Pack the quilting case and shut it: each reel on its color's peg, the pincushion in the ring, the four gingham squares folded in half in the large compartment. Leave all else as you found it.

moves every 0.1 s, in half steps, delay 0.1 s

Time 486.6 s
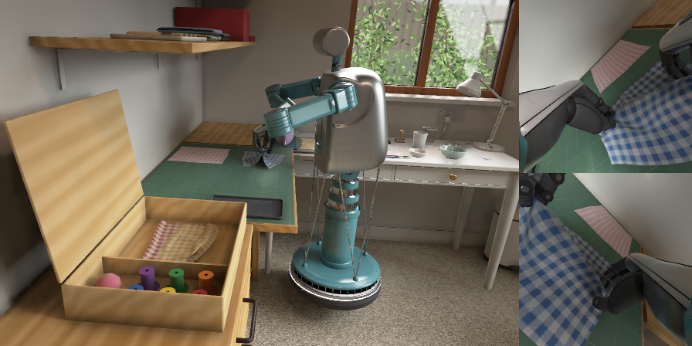C519 R513627708500600500400500509020t515527624i524563625m506562625e525567777 L508613667497600500600503494000t515463625i524452625m505452626e522567593

Rt500504500i500495500m500495500
Rt500504500i500495500m500495500
Rt500504500i500495500m500495500
Rt500504500i500495500m500495500
Rt500505500i500494500m500495500
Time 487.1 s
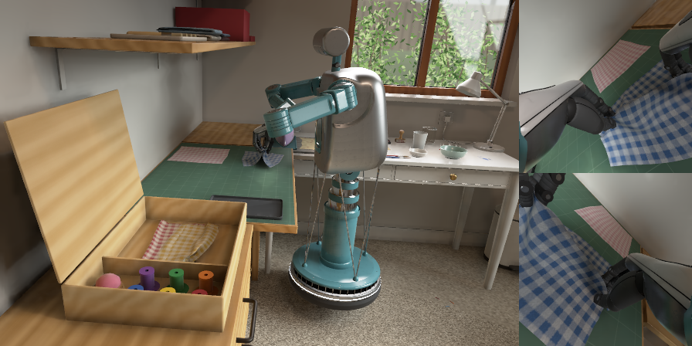C519 R513627708500600500400500509007t516533624i524555626m506555625e525567777 L508613667497600500600503494000t515463625i524452625m505452626e522567593

Rt500505500i500494500m500495500
Rt499505500i500494499m500495500
Rt499505500i499495499m500495500
Rt500506500
Rt500505499m500498499
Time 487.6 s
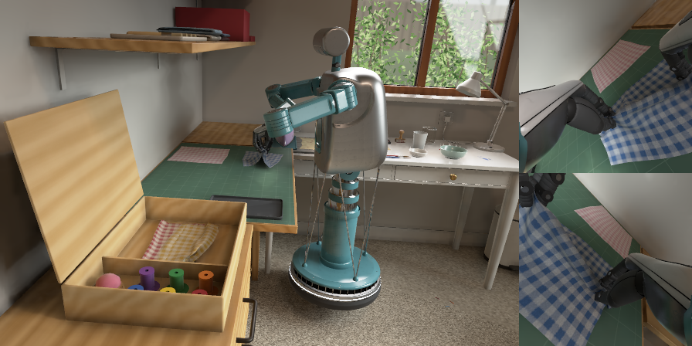C519 R513627708500600500400500509000t515537625i524549625m506549626e525567777 L508613667497600500600503494000t515463625i524452625m505452626e522567593

Rt501510497i498495498m499495497
Rt501516494i497492497m499492495
Rt502520493i497490496m499490495
Rm499490495
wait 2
R500496500
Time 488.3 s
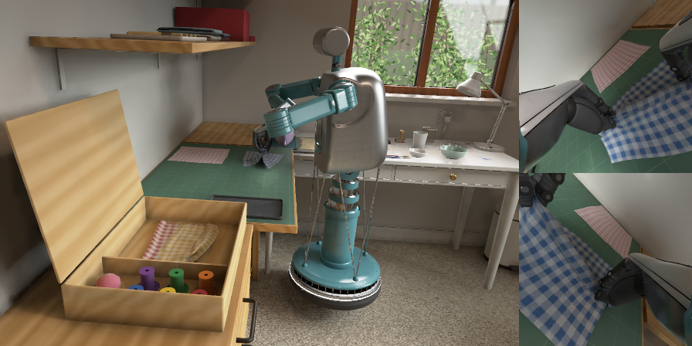C519 R513627708500600500400500509000t516538625i525548625m508549626e525567777 L508613667497600500600503494000t515463625i524452625m505452626e522567593

R498490501499498503500
R498484504
R499478505501496502500
R497472506
R495470508499498503500
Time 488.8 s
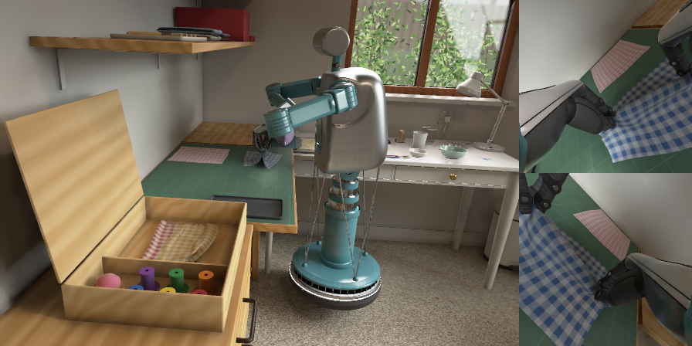C519 R513623709499600500400499507000t516538625i525548625m508549626e525565778 L508613667497600500600503494000t515463625i524452625m505452626e522567593

R495470508e499476510
R495470508501498502500
R495474508
R497480506501500502500
R499486505
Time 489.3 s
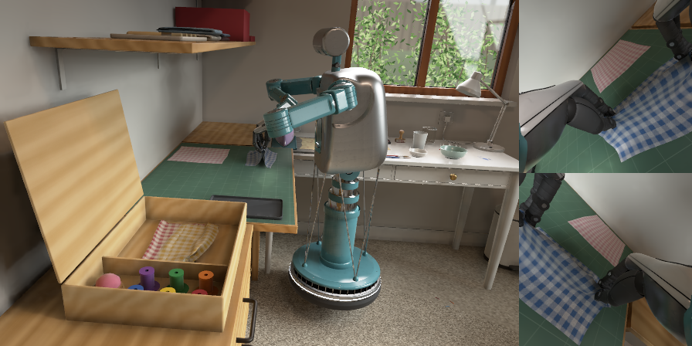C519 R511615711497600500400497506000t516538625i525548625m508549626e525559781 L508613667497600500600503494000t515463625i524452625m505452626e522567593

R498490504
hold
hold
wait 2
R497494499 L497494499
R496486500499500503500 L496486500499500503500
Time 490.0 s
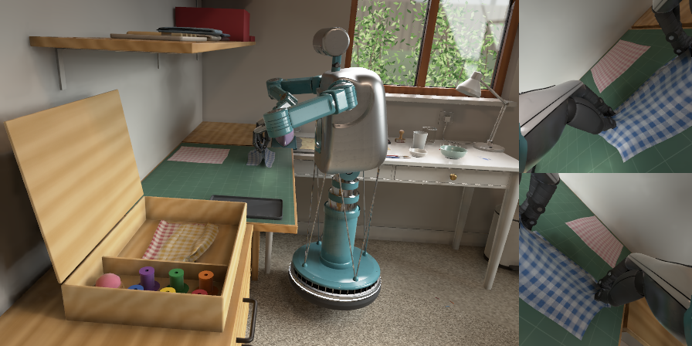C519 R511613711497600501400497506000t516538625i525548625m508549626e525558782 L508613667497600500600503494000t515463625i524452625m505452626e522567593

R491474501 L491474501
R489466502500500504500 L489466502500500504500
R485460502500500504500 L485460502500500504500
R483456503500500504500e500468504 L482456501500500504500
R483456503501500506500e499466505 L482454501499500505500
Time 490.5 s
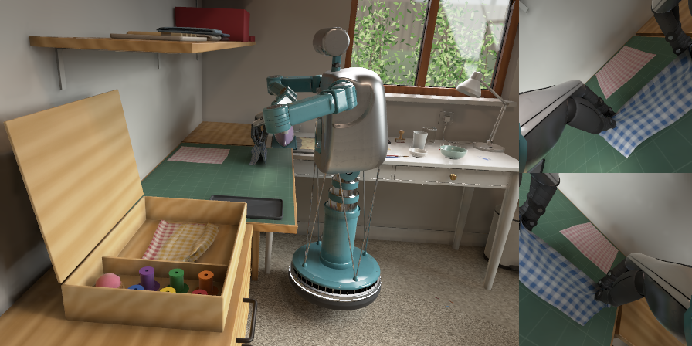C519 R508605712493600500400493506000t516538625i525548625m508549626e525554782 L505605667493600500600507494000t515463625i524452625m505452626e520564593

R482456501500500507500e500470504 L482456501500500507500
R480456502500500507500 L480456502501500506500
R479456503501500506500 L479456503501500506500
R479456503501500506500 L479458503500500507500e494470501
R477458504500500507500 L477458504500500507500
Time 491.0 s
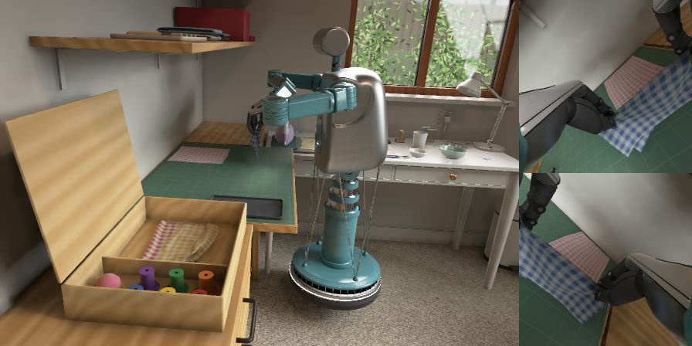C519 R502593712487599501401487506000t516538625i525548625m508549626e525546783 L500593668487599501599513494000t515463625i524452625m505453626e519557594

R477458504500500507500 L477458504500500507500
R475460505500500507500 L477460504500500507500
R473462505501500506500 L474460504501500506500
R470462504501500506500 L470462504501500506500
R469464502500500507500 L467464503501500506500
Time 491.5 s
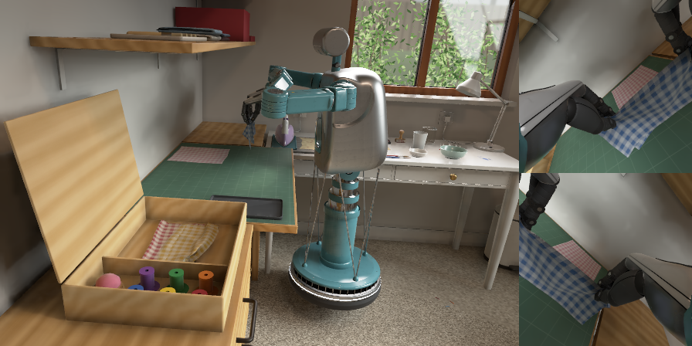C519 R495582714481598502402481506000t516538625i525548625m508549626e527541785 L493582669481598501598519494000t515463625i524452625m505453626e518551595

R468466505500500507500e506480506 L468466505500500507500
R466468506e506480506 L466468506500500507500
R465470504500500504500e504484502 L465468504501500506500
R468472505499500505500 L469474502500500504500
R474478504499500505500 L474480504500500504500
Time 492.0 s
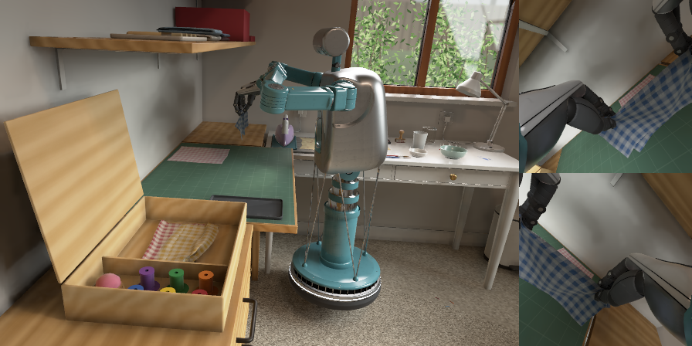C519 R486573715476597502403476506000t516538625i525548625m508549626e528536786 L483573670476597501597524495000t515463625i524452625m505453626e517547596

R483484503 L481484504
R489490502501500502500 L489490502
R496496500501500502500 L496496500
R498498501
hold
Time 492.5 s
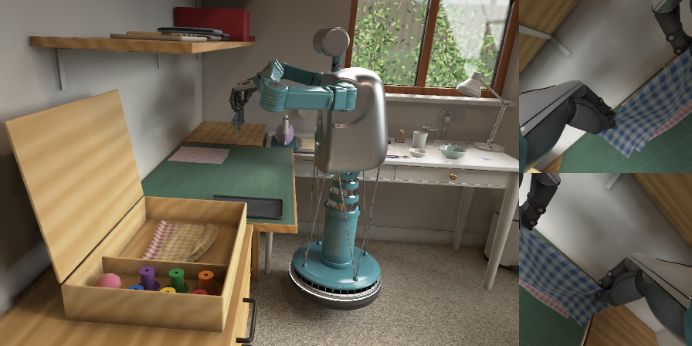C519 R483570716474597502404474506000t516538625i525548625m508549626e528535786 L480570671475597501597525495000t515463625i524452625m505453626e517545597

R500500500
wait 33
B500501500
B500505500
B500511500
B500517500
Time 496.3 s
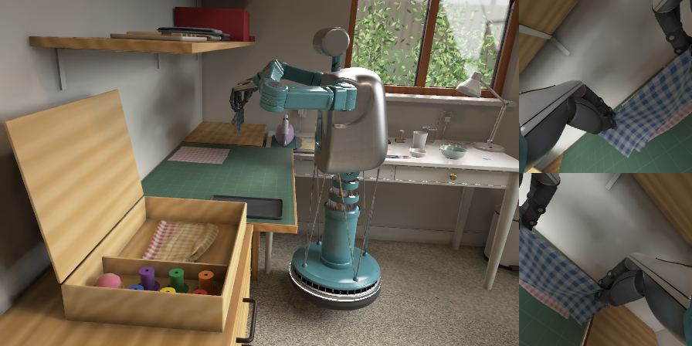C519 R482570715474597502404474506000t516538625i525548625m508549626e528535786 L480570671475597501597526495000t515463625i524452625m505453626e517545596

B500522500
B500527500
B500532500
B500536499
B500540499
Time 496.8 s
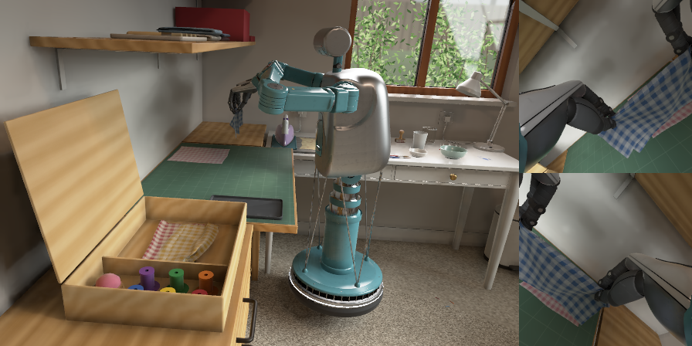C519 R482570702474597502404474506000t516538625i525548625m508549626e527535772 L479570657475597501597526495000t515463625i524452625m505453626e516545583

B500545500
B500549500
B500552499
B500555499
B500559500
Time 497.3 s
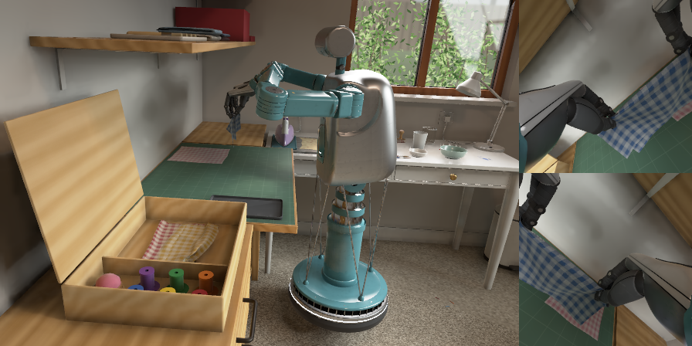C519 R480570676474597502404474506000t516538625i525548625m508549626e526535747 L477570631475597502597526494000t515463625i524452625m505453626e514545557

B501562500
B501564499
B500566499
B500568500
B500570500
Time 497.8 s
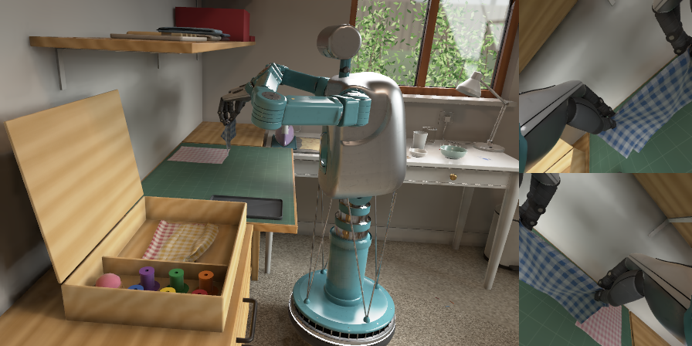C519 R477570641474597502404474506000t516538625i525548625m508549626e524535712 L475570597475597502597525494000t515463625i524452625m505453626e511545522

B500571499
B500572499
B500572499
B500571499
B500571500
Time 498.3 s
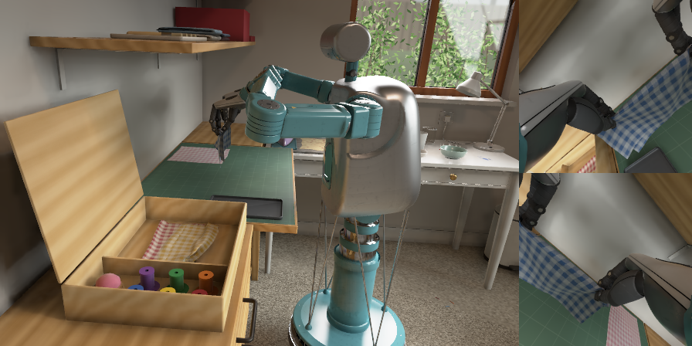C519 R475570601474597502404474506000t516538625i525548625m508549626e521535672 L472570557475597502596526494000t515463625i524452625m505453626e508545482

B500570500
B500569499
B500568499
B500566500
B501563500
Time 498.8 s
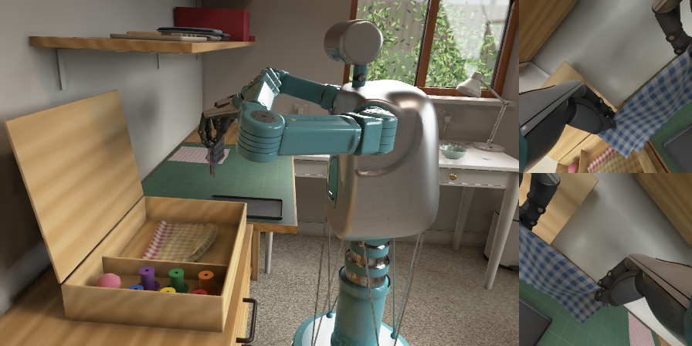C519 R472570562474597502404474507000t516538625i525548625m508549626e518535633 L469570518475597502596526494000t515463625i524452625m505453626e505545443

B501560499
B500557499
B500554500
B500551500
B500547499
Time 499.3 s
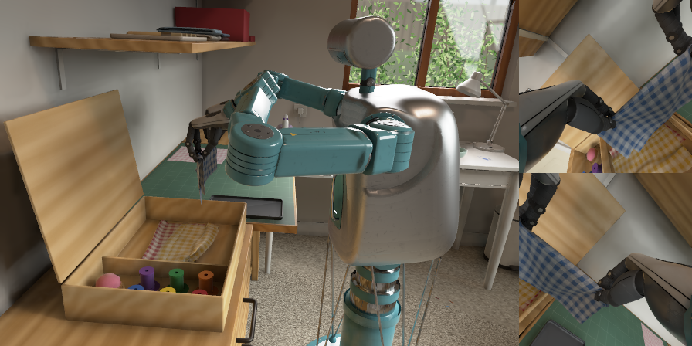C519 R470570529474597502404474507000t516538625i525548625m508549626e516535599 L466570484475597502596526494000t515463625i524452625m505453626e502545410

B500542499
B500538500
B500534500
B500529500
B500524500
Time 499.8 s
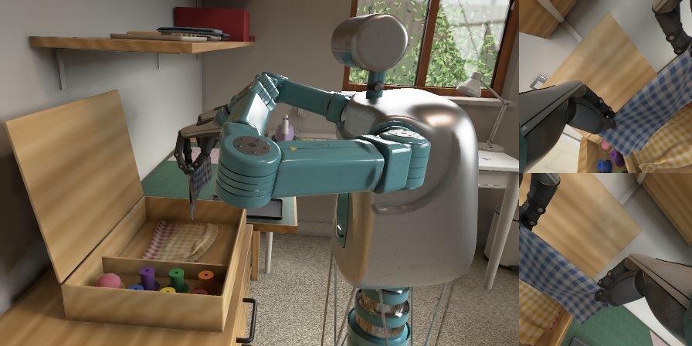C519 R468570506474597502404474507000t516538625i525548625m508549626e514535576 L465570461475597502596526493000t515463625i524452625m505453626e500545387

B500519500
B500514500
B500508500
B500503500
hold
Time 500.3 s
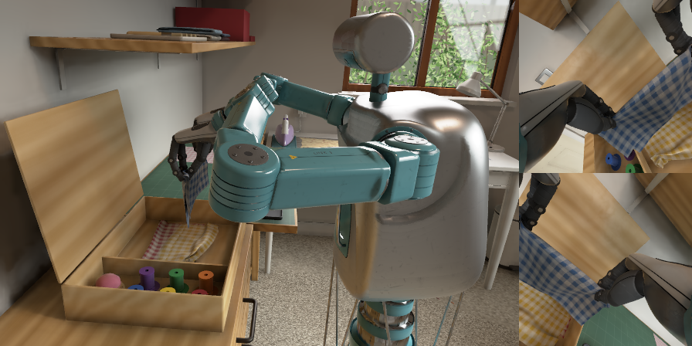C519 R467570496474597502404474507000t516538625i525548625m508549626e514535567 L464570452475597502596526493000t515463625i524452625m505453626e500545377

hold
hold
hold
hold
hold
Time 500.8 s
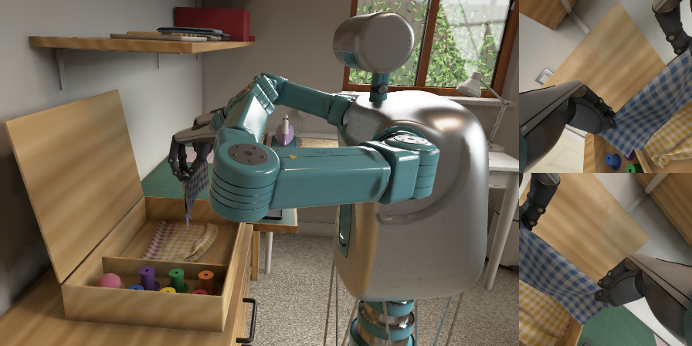C519 R467570496474597502404474507000t516538625i525548625m508549626e514535567 L464570452475597502596526493000t515463625i524452625m505453626e500545377

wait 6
R500506500501500497500 L500506500501500497500
R498512501500500496500 L498512501500500496500
R497520502499500491500 L497520502499500491500
R495528503498500489500 L496528505500500488500
R493534504499498487500 L496534505499500487500
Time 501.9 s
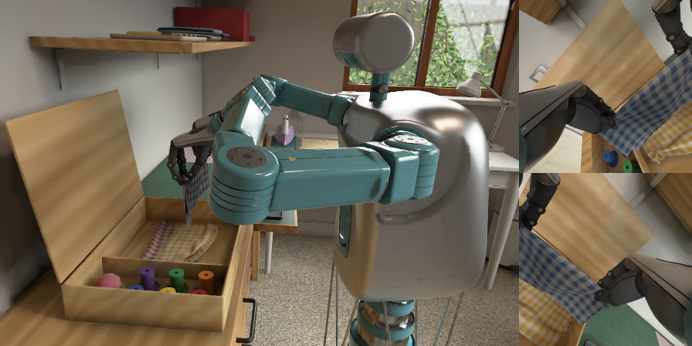C519 R467573497479598502403479507000t516538625i525548625m508549626e513536567 L464573452479598502598521493000t515463625i524452625m505453626e499546378

R494538506500498484500 L495538503499500487500
R493538504498500485500 L495538503498500485500
R493538504498500485500 L495538503498500485500
R495538503500500484500 L496538505500500484500
R495538503500500484500 L496538505501500486500
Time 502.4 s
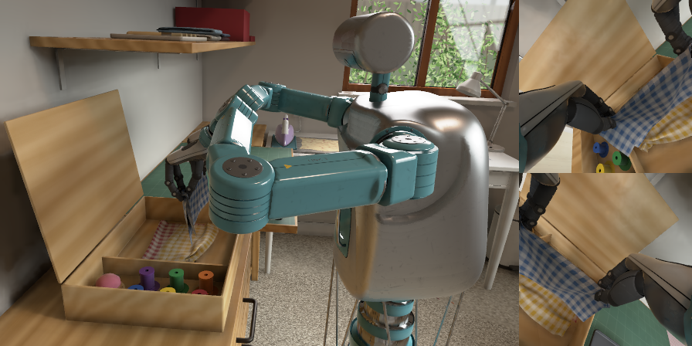C519 R466583498493600500400493506000t516538625i525548625m508549626e513541567 L463583453493600500600507493000t515463625i524452625m505453626e499551379

R495532503499498487500 L497534502500498488500
R496526505499498491500e501506502 L497528502498498489500
R498518504499500494500 L497518502500500493500
R498512501500500496500 L498510501500500496500
L500506500
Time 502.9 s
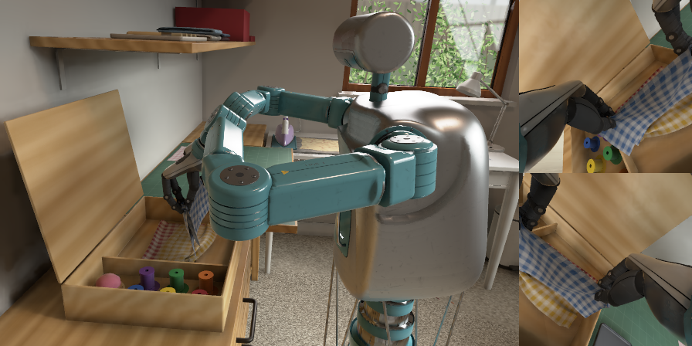C519 R465591498503600500400503506000t516538625i525548625m508549626e513544567 L462591454503600500600497494000t515463625i524452625m505452626e498554381

hold
hold
L500498500
R500500500
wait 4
R498506501 L498506501
